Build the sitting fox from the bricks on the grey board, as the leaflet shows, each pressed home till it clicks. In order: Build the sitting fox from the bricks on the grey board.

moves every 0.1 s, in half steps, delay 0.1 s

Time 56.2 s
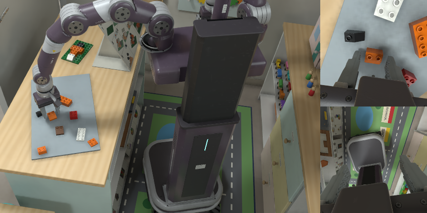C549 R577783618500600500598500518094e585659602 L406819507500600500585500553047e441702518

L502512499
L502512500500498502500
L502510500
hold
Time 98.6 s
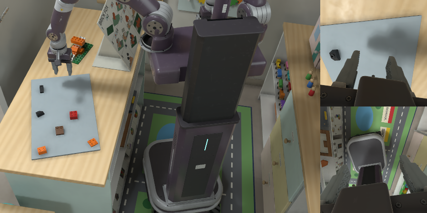C549 R577783618500600500598500518094e585659602 L412805550500600501600500497051e445686546

L490510384498484500500
L490510384498484501500
L490510384498484501500
L490510384498484500500
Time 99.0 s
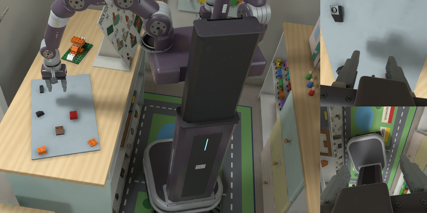C549 R577783618500600500598500518094e585659602 L410807523500600501599500510051e444689530

L488508384498482500500
L490510384498482501500
L490510384498484501500
L490510384498484501500
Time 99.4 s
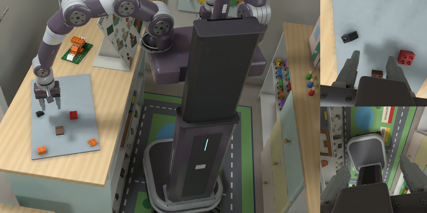C549 R577783618500600500598500518094e585659602 L408808501500600501598500521051e444694515

L490508384498484501500
L490508386498484501500
L490510386500484500500
L490514392500486500500
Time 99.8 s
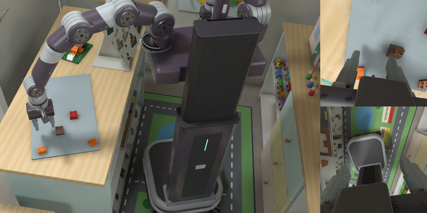C549 R577783618500600500598500518094e585659602 L405810477500600501595499532051e447703501

L491518405498486501500
L493522436498490501500
L498524467498494501500
L500518485
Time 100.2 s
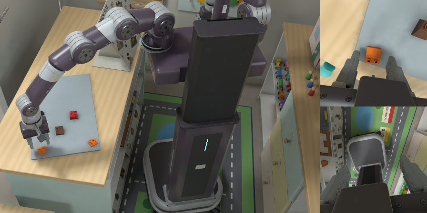C549 R577782618500600501598500518094e585659602 L404815463500600501592499539051e449714494

hold
hold
hold
L503502503500500500496
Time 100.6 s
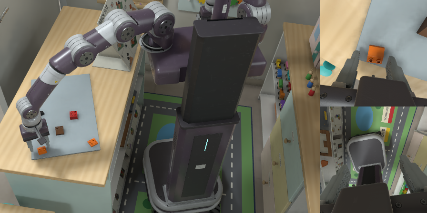C549 R577783618500600501598500518094e585659602 L404815462500600500592500539051e449716494

L505506505
L507508506498502500500
L505510505
L503510503
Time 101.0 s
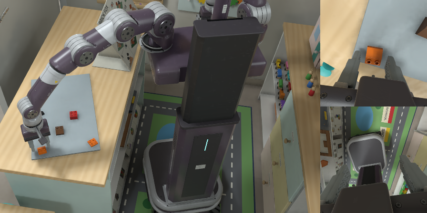C549 R577783618500600501598500518094e585659602 L405817463500600499592500538047e449716495

L502512500
L502512500
L502512500
L502512500
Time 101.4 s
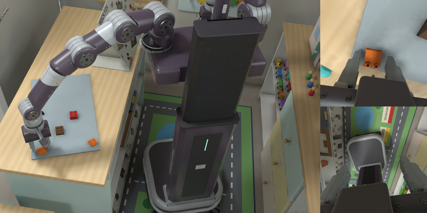C549 R577783618500600501598500518094e585659602 L405819463500600499592500538047e449718495

L502512500
L502510500
hold
hold
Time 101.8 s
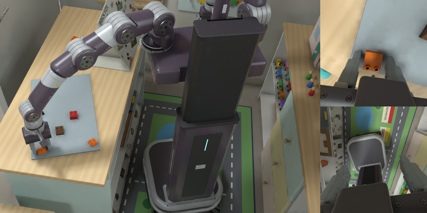C549 R577783618500600501598500518094e585659602 L405821463500600499592500538047e449720495

L502500500500500500460
L502502500500500500460
L502502500500500502462
hold
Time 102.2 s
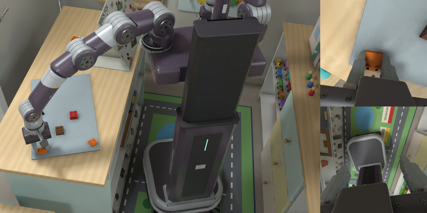C549 R577783618500600501598500518094e585659602 L405821463500600499592500538030e449720495

hold
hold
L501474502502500499500
L501446504
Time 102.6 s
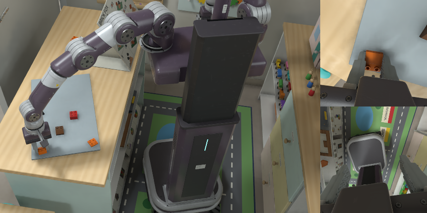C549 R577783618500600501598500518094e585659602 L405819463500600500592500539030e449718494

L503422519500504500500
L507416539500510500500
L510438568502514499500
L513468594502514499500
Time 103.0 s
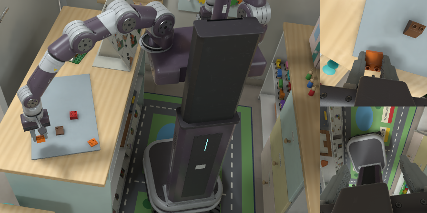C549 R578783618500600501598500518094e585659602 L406804471500600500594501533030e449699499

L514488607500514498500
L513496611500514498500
L513498611502514499500
L514498609502514499500
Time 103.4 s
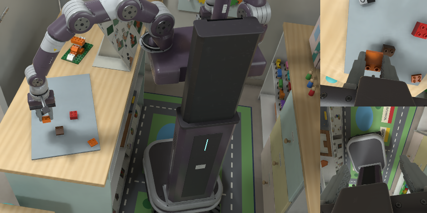C549 R577783618500600501598500518094e585659602 L408802494500600500597500523030e447690511

L514498609502514500500
L514498609502514500500
L516498609502514500500
L513500611500514498500
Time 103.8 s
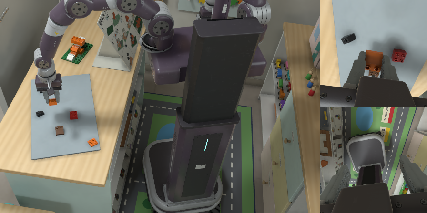C549 R577783618500600501598500518094e585659602 L410801517500600500599500513030e446685525

L515500611500514498500
L514498609502514500500
L516498609502514500500
L514498609502514500500
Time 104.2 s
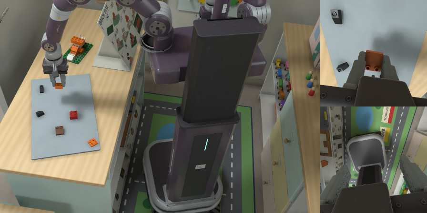C549 R577783618500600501598500518094e585659602 L413801543500600499600500501030e446683541

L514498609502514499500
L514498609502512499500
L514498609502514500500
L514500607502514500500
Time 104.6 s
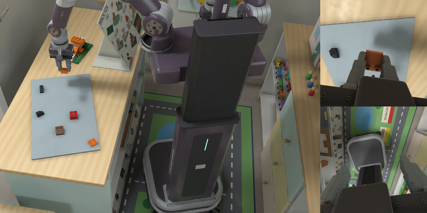C549 R577783618500600500598500518094e585659602 L415800566500600499600500491030e448683556

L516498607502514500500
L514498609502514500500
L514498609502514499500
L514498609502514499500
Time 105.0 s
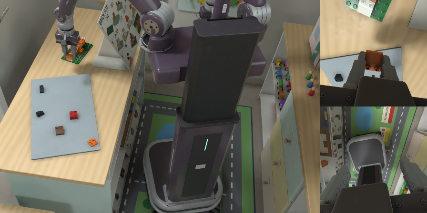C549 R577783618500600500598500518094e585659602 L417800589501600499598499482030e452685570

L514498609502514500500
L514498609502514500500
L514496609502514500500
L514498607504514501500
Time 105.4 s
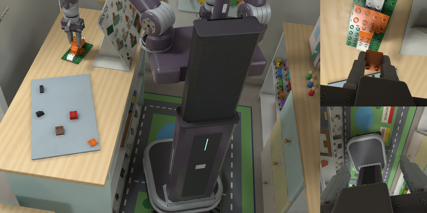C549 R577783618500600500598500518094e585659602 L419799609501600499596499473030e456690583

L514502598504514501500
L513508588502512500500
L508516560
L505522530502504500500
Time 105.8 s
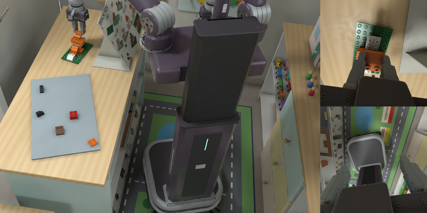C549 R577783618500600500598500518094e585659602 L421802628501600499594499465030e460698592

L503514511
hold
hold
hold
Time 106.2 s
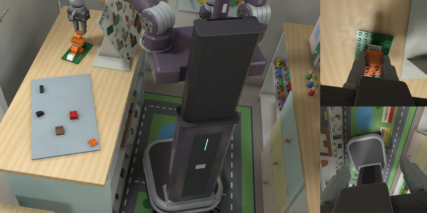C549 R577783618500600500598500518094e585659602 L421803629500600500593500464030e460700592

L503514497
L503524495498500501500
L501528494
L499524496
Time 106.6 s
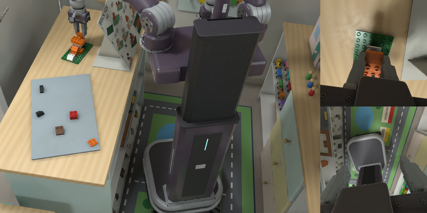C549 R577783618500600500598500518094e585659602 L422807628500600499593500464030e459704593

L501518496
L500512498
hold
L502502499
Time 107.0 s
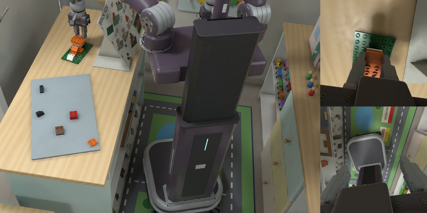C549 R577783618500600500598500518094e585659602 L421809628500600499593500464030e459706593

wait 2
L502506499
L502516499
L502522499
L502520499
L502518499
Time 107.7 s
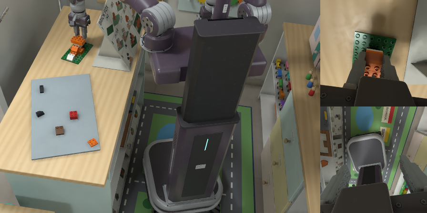C549 R578783618500600501598500518094e585659602 L421810628500600499593500465030e459707593

hold
hold
L500504498500500500510
L502504499500500500509
L502506499
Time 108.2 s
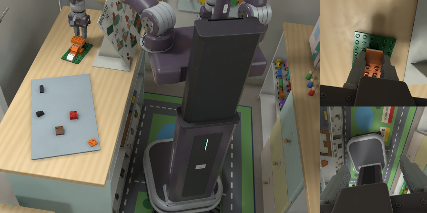C549 R577783619500600500598500518094e585659602 L421811628500600498593500465039e459707593

L503500497
hold
hold
hold
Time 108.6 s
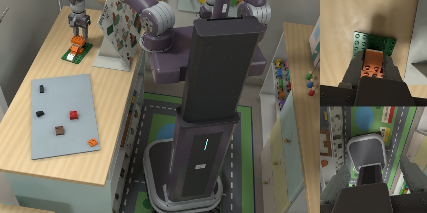C549 R577783618500600500598500518094e585659602 L421811628500600499593500464039e459707593

hold
hold
hold
hold
L501474496
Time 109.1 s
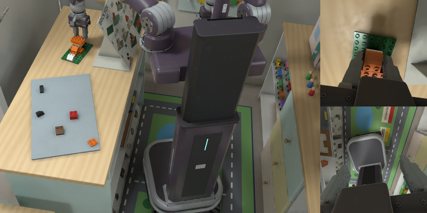C549 R577783618500600500598500518094e585659602 L421811628500600499593500464039e459707593

L503448486502500499500
L508446451502492499500
L511464414502484500506
L512486394500480500500
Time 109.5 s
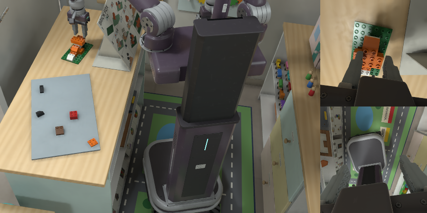C549 R577783618500600500598500518094e585659602 L423801616499600501596501472045e459693587

L512502386498480500500
L512508386498478500500
L512508386498478500500
L515510384498480500500
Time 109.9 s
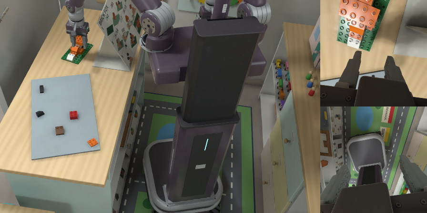C549 R577783618500600500598500518094e585659602 L425802595500600500599500485045e456685576

L515510384498480500500
L515510384498478500500
L514510386500478500500
L516510387500478500500
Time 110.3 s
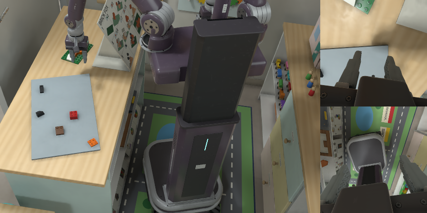C549 R577783618500600500598500518094e585659602 L428804568500600501600500502045e453682562

L521510386498478500500
L523508386498480500500
L524510387498480500500
L527510385498478500500
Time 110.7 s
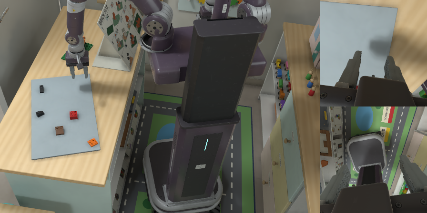C549 R577783618500600500598500518094e585659602 L432805547500600501599500515045e451681545

L527510385498478500500
L530510388498478500500
L530510388498480501500
L534510389498480501500
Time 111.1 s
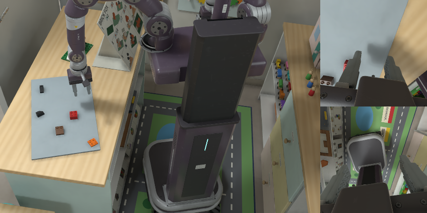C549 R577783618500600500598500518094e585659602 L438807523500600500595500531045e452682526

L536510389498478500500
L534508389500478500500
L532508388500478500500
L532508388500480500500
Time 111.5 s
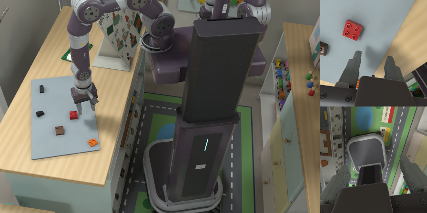C549 R577783618500600500598500518094e585659602 L447809498500600501588499547045e457684507

L534510391498480500500
L532512397498480500500
L529518410498482500500
L520524437498486500500
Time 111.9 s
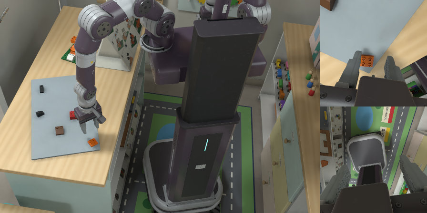C549 R577783618500600500598500518094e585659602 L452812479500600501582499557045e465687492

L513526466498492500500
L505516487
hold
hold
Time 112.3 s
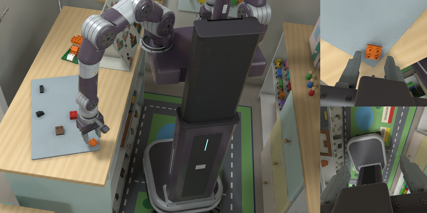C549 R577782618500600501598500518094e585659602 L454815475500600501580499560045e466691489

L502502500
hold
L500504500498500501486
L500508500498498501500
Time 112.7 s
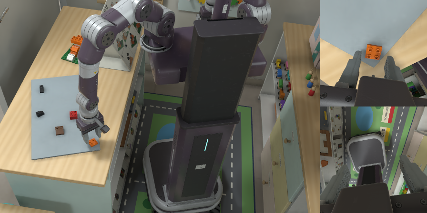C549 R577783618500600501598500518094e585659602 L454815475500600500580500560031e466691489

L501512502
L501514502
L502512500
L502512500
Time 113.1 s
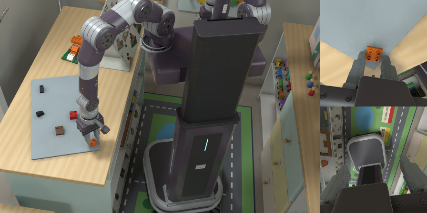C549 R577783618500600501598500518094e585659602 L454818475500600499579501561031e465693488

L502512500
L502512500
L500512500
L502512500
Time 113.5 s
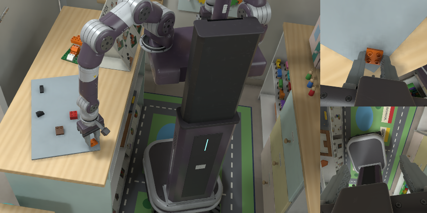C549 R577783618500600501598500518094e585659602 L454820475500600499579500561031e465695488

L501508502
hold
hold
L502500500500500500469
